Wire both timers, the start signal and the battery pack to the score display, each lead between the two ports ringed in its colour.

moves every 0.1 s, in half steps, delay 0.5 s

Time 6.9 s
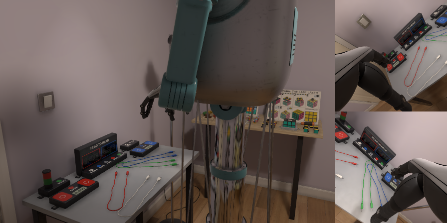C514 R510584590500600500411500546096t515488623i521606624m504606625e600516562 L489569503500600500589500454096t515512623i521394624m504394625e505531419

hold
Lm500502500
Li498500500m500519499
Li496500500m500544485
Li495500500m501555462
Lm502541456
Li498500500m502517469
Lm501504487
Lm500501494
Li500501500m500500496
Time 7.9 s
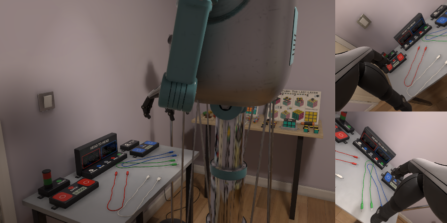C514 R510584590500600500411500546096t515488623i521606624m504606625e600516562 L489569503500600500589500454080t515512623i518394624m504439609e505531419

L500498500t500494501i499506501m500500497
L500496500t500489501i499511501
L500496500t500488501i500514498
Lt500489499i500513493
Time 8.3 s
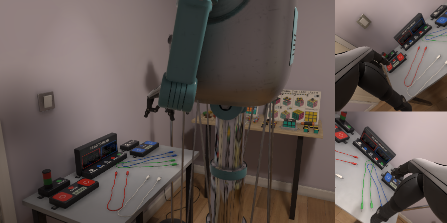C514 R510584590500600500411500546096t515488623i521606624m504606625e600516562 L489569503500600500589500454072t515512623i516395624m506456578e505531419

L500498500t500489493i500513485
Lt500488485i501511485
Lt500489484i501510490
Lt501491489i502510497 B500498498
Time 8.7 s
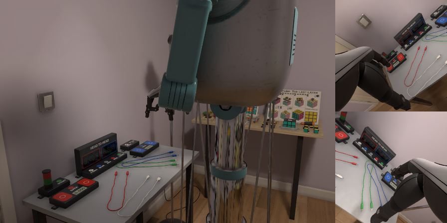C514 R510584590500600500411500546096t515488623i521606624m504606625e600516562 L490568503500600500589500454055t515502624i515407625m506456575e505531419

Lt501488495i501510500 B502491487
Lt501490498i500505500 B504480469
Lt501490499i500505500 B506469453
Lt500500499i501504498m500500499 B506463445
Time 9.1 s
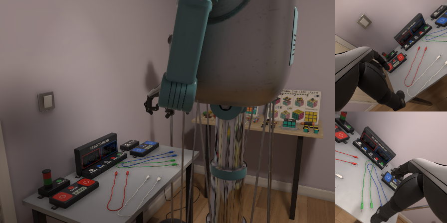C514 R510584590500600500411500546096t515488623i521606624m504606625e600516562 L489568503500600500589500454032t516487612i516424608m506456575e505531419

Lt499507500i500501500 B506463445
L502500499t500502500i500501500 B505468453
Lt501497500 B504478467
Lt501496500m500500501 B502491484
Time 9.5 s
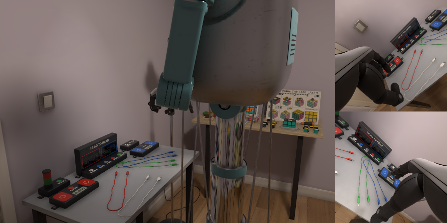C514 R523584600500600500415500553096t515488623i521606624m504606625e610516565 L495568515500600500585500447015t517474606i517432608m506456575e503531431

Lt500496500i500501500 B503494489
Lt500495499i501506498m500500499 B507486477
Lt501487495i503513494m500500497 B511475459
Lt500499500i500499500m500500501 B514467446
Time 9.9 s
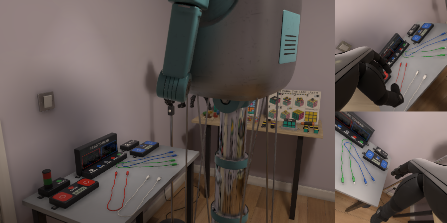C514 R548584617500600500424500565096t515488623i521606624m504606625e629516569 L508568538500600500576500435015t517476606i517434608m506457574e503531452

Lm500500502 B515464443
Lm500500502 B514467449
Lt500502501 B510476462
B505488480
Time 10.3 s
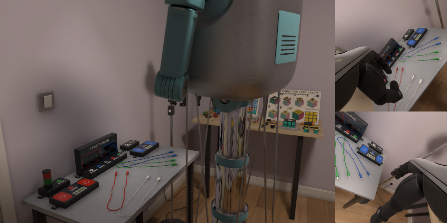C514 R559584622500600501429500571096t515488623i521606624m504606625e637516570 L512568546500600501571500429005t517469605i519441606m506457573e502531463

B503495490
B508491481
B515481463
B520473449
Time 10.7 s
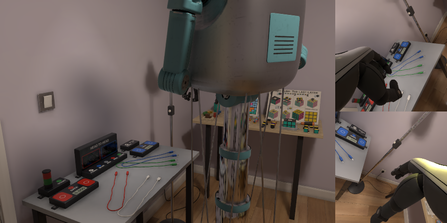C514 R586585637500600500441500581096t515488623i521606624m504606625e654516572 L529568569500600500559500419009t517471606i518435607m506457575e504531487

B523469444
B522470447
B517477457
B510487474
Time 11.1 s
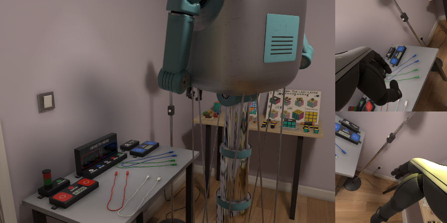C514 R596583639500600501447500585096t515488623i521606624m504606625e660516572 L534568575500600501553500415009t517471606i518435607m506457575e505531497

hold
hold
hold
hold
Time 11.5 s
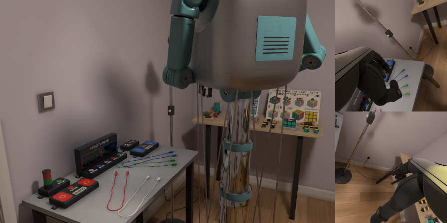C514 R623585650500600500461500592096t515488623i521606624m504606625e674516571 L551568597500600500539500408009t517471606i518435607m506457575e509531522

hold
hold
hold
hold
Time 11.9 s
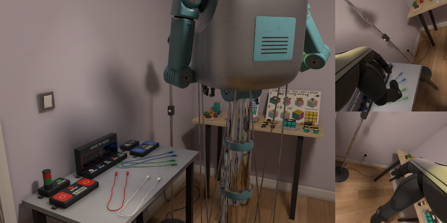C514 R624584649500600500462500593096t515488623i521606624m504606625e675516571 L552568597500600500538500407009t517471606i518435607m506457575e509531524

hold
R500506500 L500506500
R501514502e499514498 L501514502e500514500
R500520500e500524500 L500520500e501524502
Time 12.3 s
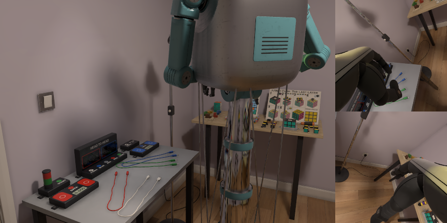C514 R625584650500600500462500593096t515488623i521606624m504606625e675516571 L552568598500600500538500407009t517471606i518435607m506457575e509531524

R500526500e502530499 L500526500e500530500
R500532500e500534500 L500532500e500534500
R500542500e499540498 L500540500e500540500
R500548500e497544499 L500548500e499542498
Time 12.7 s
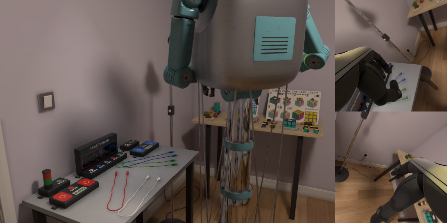C514 R625586650500600500462500593096t515488623i521606624m504606625e674517571 L552569598500600500538500407009t517471606i518435607m506457575e509532524

R500552500e495546499 L500554500e499542498
R500548500e497544499 L500550500e499542498
R500542500e500542500 L500542500e500542500
R500540500e500542500 L500538500e500542500
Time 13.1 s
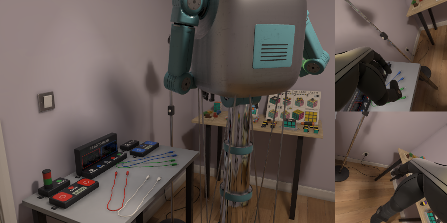C514 R625593650500600500462500593096t515488623i521606624m504606625e674525570 L552577598500600500538500407009t517471606i518435607m506457575e509540524

R500540500e500542500 L500538500e500542500
R500540500e500542500 L500540500e500542500
R500542500e499542498 L500544500e500542500
R500544500e499542498 L500544500e500542500
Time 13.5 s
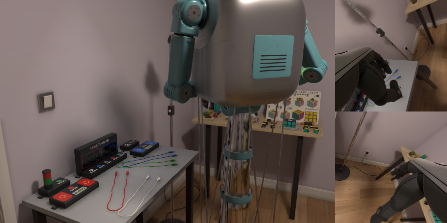C514 R625604650500600500462500593096t515488623i521606624m504606625e674535570 L552587598500600500538500407009t517471606i518435607m506457575e509549523

R500542500e500542500 L500542500e497540502
R500538500e500540500 L500538500e494540506
R500542500e500540500 L500540500e491538508
R502542499e500540500 L500542500e491538508
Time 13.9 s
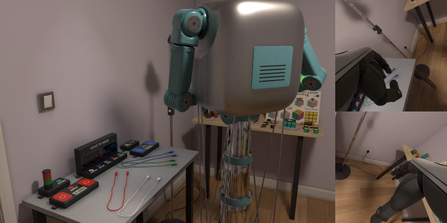C514 R625613650500600500462500593096t515488623i521606624m504606625e674544570 L552596598500600500538500407009t517471606i518435607m506457575e509558523

R500540500e500540500 L500540500e492538507
R500538500e500540500 L500538500e493538509
R500538500e500540500 L500538500e492538510
R500540500e500540500 L500540500e492538510
